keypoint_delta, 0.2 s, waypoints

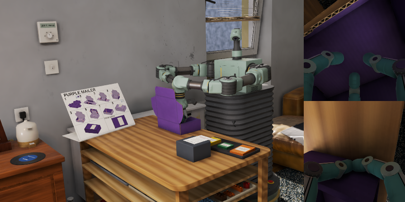R 101 543 2019, -33 91 -24, 94 35 1, 4, tips 0 -9 141, 6 0 141, -14 4 143. L 143 524 1891, 0 100 1, 55 1 -83, 33, tips 0 24 147, 23 -14 147, -21 -12 147. Base. Camera 1312, -1 20 98, 100 6 0

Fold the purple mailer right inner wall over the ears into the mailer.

R501501500490496499508503500t500514491i477490481m531486476 L494446503468503537478490515t500494500i495503500m505502499 B500500500
